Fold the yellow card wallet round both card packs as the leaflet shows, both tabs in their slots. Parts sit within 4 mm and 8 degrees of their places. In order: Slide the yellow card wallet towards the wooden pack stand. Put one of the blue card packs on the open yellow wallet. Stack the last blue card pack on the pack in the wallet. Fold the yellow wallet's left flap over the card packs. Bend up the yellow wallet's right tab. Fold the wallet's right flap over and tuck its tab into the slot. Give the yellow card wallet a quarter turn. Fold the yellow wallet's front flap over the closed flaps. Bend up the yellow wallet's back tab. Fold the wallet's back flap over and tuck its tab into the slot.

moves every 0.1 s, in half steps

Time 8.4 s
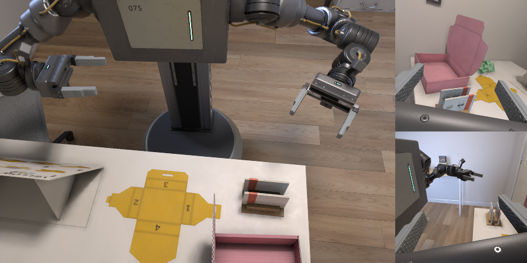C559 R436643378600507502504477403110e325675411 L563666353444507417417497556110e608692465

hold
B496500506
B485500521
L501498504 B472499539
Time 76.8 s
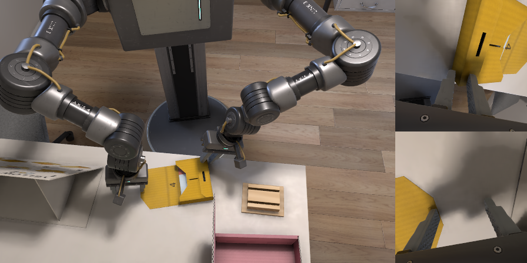C559 R436725337479598497403479488069e403626359 L495722358454589493412454488019e583640381

R494482500
R485482505501500498500
R479492511501500492500
R477504515502500488500
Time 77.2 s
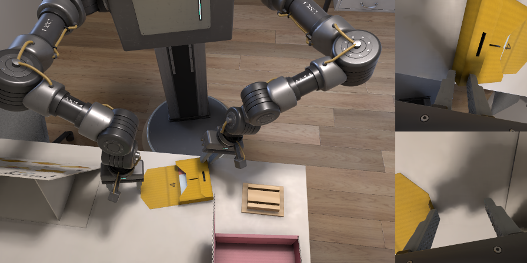C559 R434722338482598497403482487070e398624359 L495722358454589493412454488019e583640381

R480510518502500488500
R489510513501500492500
R496504505
hold
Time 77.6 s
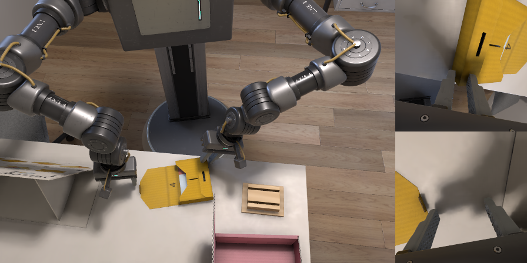C559 R431724341488599498402488487070e390625360 L495722358455589493412454488019e583640381

hold
R502508505501500498500
R504516512501500496500
R505520510
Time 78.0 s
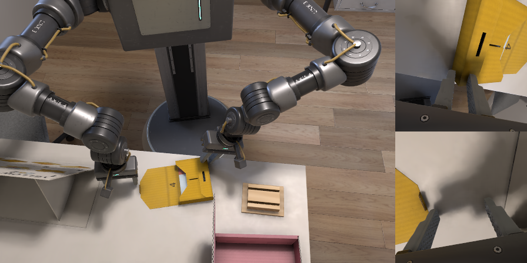C559 R431725342489599498401489487070e389626360 L495722358454589493412454488019e583640381

R505518504
R508512501
R513506501
R513506501
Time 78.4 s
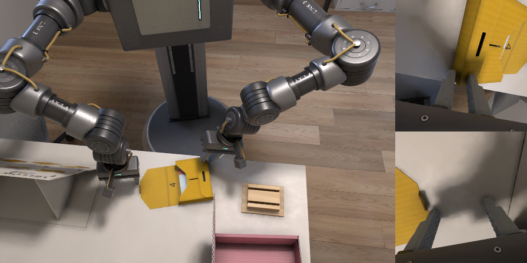C559 R433727343489599498401489487068e390628360 L495722358455589493412454488019e583640381

hold
R506498500
R506492500
R504484500
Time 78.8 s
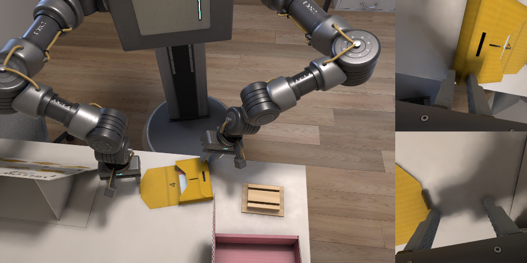C559 R433726343489599499401489487069e391627360 L495722358455589493412454488019e583640381

R506480500
R509480499500500496500
R511480500502500490500e483482506
R513480501503500480500
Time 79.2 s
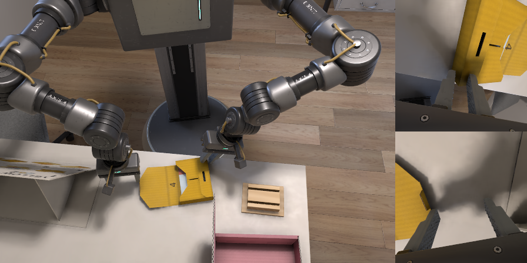C559 R434722343492600499401491488069e389624361 L495722358455589493412454488019e583640381

R516482502505500470500
R526484504506500451500
R535486505508498439500
R539492504507498443500
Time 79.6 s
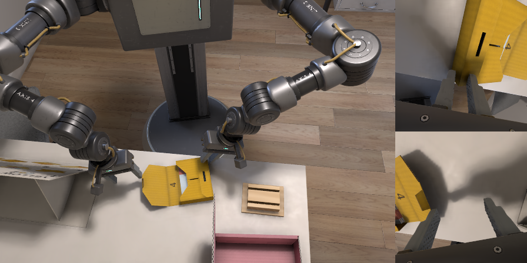C559 R438718343523597503404523488069e370628366 L495722358455589493412454488019e583640381

R537498504505500455500
R525500501504500474500 L500510500
R509500499
hold
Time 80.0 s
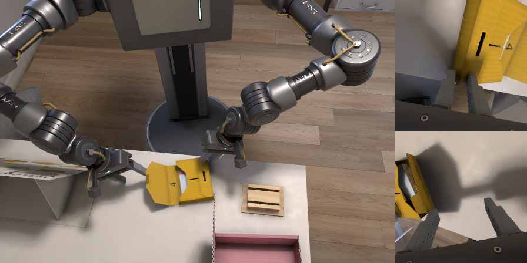C559 R443718344543590505410543489069e363634370 L495722358455589493412454488019e583640381

hold
R503500499501500498500
R516502502500500496500
R533504504501500492500
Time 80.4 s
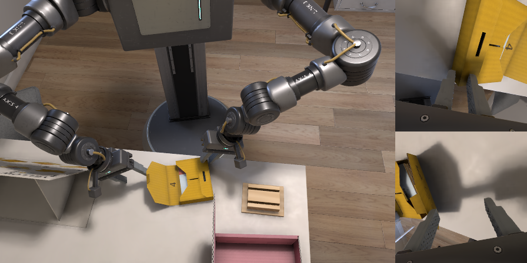C559 R444718344544589505411545489069e363635370 L495722358455589493412454488019e583640381

R541500505501500492500
R541494505
R541488505501500498500
R541482505e527488487
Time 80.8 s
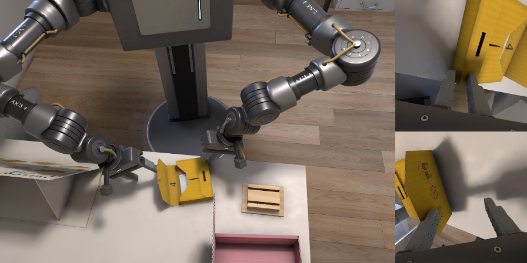C559 R453717346548588506413548489069e367636367 L495722358455589493412454488019e583640381

R543484506e529484485
R545492505
R548498503
R550504504
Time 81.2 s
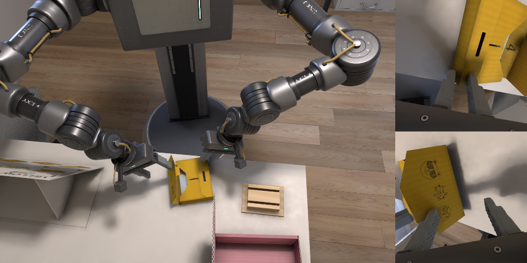C559 R463715347548588506413548489069e374635364 L495722358455589493412454488019e583640381

R549510506
R547518505
R541526505499500504500
R531528503500500506500
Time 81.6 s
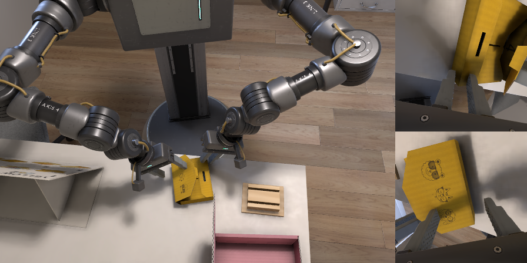C559 R473718348547588506413547489070e384637361 L495722358455589493412454488019e583640381

R517518500500500504500
R504508500499500502500
hold
hold
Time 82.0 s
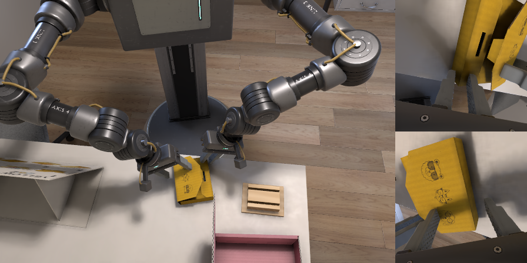C559 R475720348545589505412545489070e387638360 L495722358454589493412454488019e583640381

hold
R501500498500500500460
hold
hold
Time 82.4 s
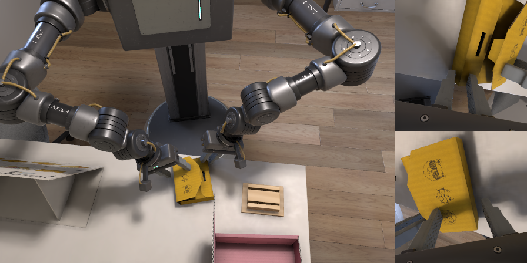C559 R475720348545589505412546489054e387638360 L495722358454589493412454488019e583640381

hold
hold
hold
hold
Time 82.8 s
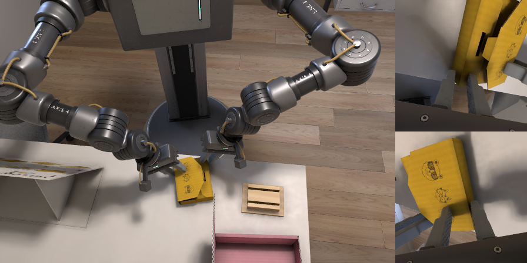C559 R475720348545589505412545489030e387638360 L495722358454589493412454488019e583640381

hold
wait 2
R502502501
R503504499
R503508499
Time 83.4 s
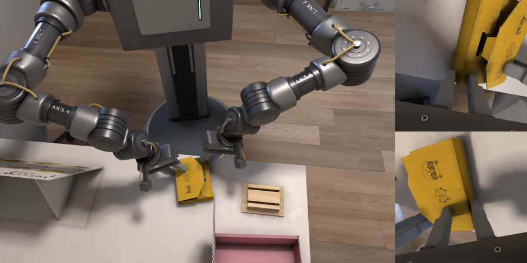C559 R475720348545589505412545489030e387638360 L495722358454589493412454488019e583640381

R500510500
R500512500
R500512500
R499510497
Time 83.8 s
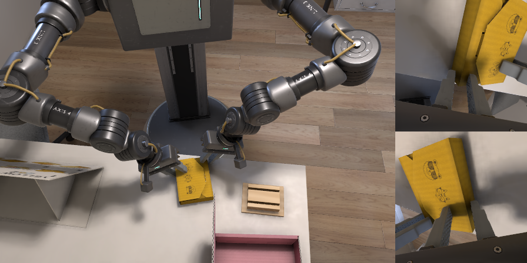C559 R476722349546589505412546489030e387639360 L495722358454589493412454488019e583640381

hold
hold
R494496498 L504498501
R488482498501500503540 L510484502501500498540
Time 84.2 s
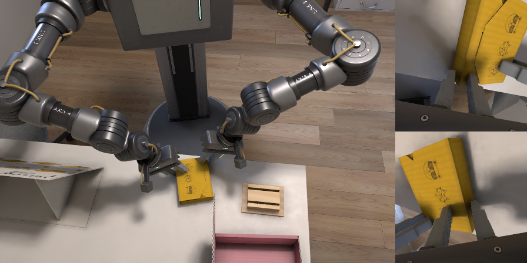C559 R476722349546589506412546489030e387639360 L495722358454589493412454488019e583640381

R484462496499500502540 L516464502501500498540
R479446498500500500540 L522446504500500500540
R471434497500500500538e468450511 L529434507500500500540
R467428498e466442515 L534428507500500500533
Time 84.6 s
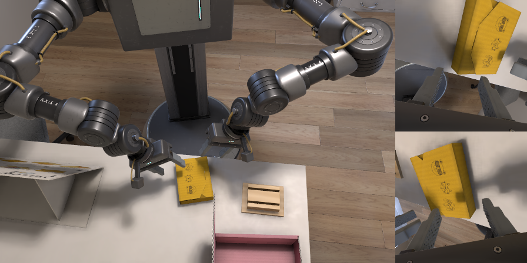C559 R471711348545589506412545489070e382632361 L500711359455589493412454488060e587633384

R470434495 L530434505
R477452498 L522452504
R485474499 L513474501
hold
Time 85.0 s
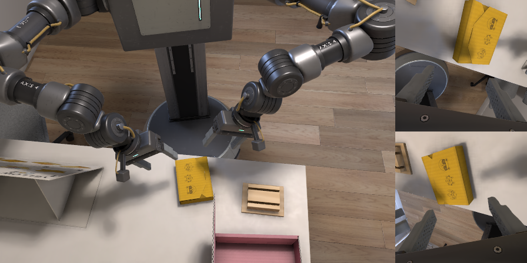C559 R466700347545589506412545489080e377624364 L505700360455589493412454488080e592626388

hold
hold
hold
hold
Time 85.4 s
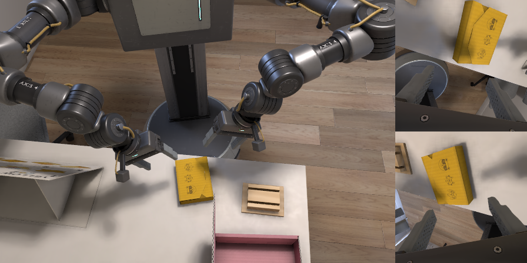C559 R466700347545589506412545489080e377624364 L505700359455589493412454488080e592626388

hold
R502500501 L500500500
hold
hold
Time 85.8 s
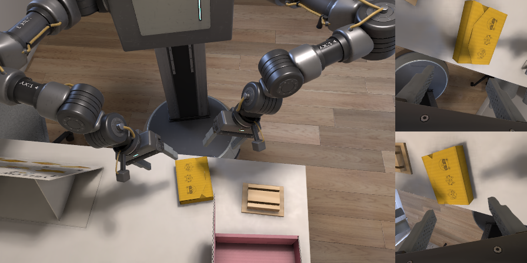C559 R466700347545589506412545489080e378624364 L505701359455589493412454488080e592626388

hold
hold
hold
hold
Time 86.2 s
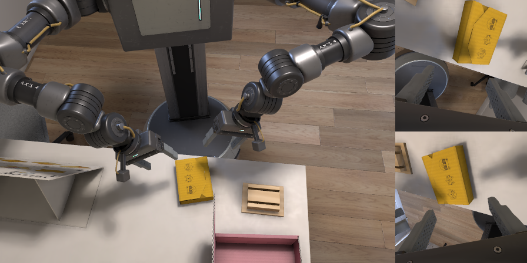C559 R466700347545589506412545489080e378624364 L505700359455589493412454488080e592626388

hold
hold
hold
hold
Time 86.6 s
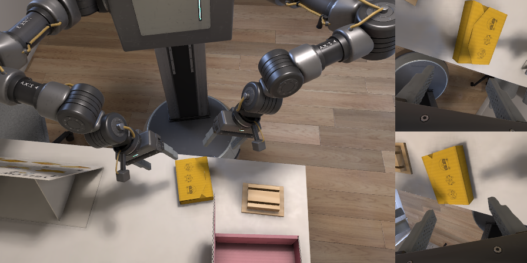C559 R466700347545589506412545489080e378624364 L505700359455589493412454488080e592626388

done
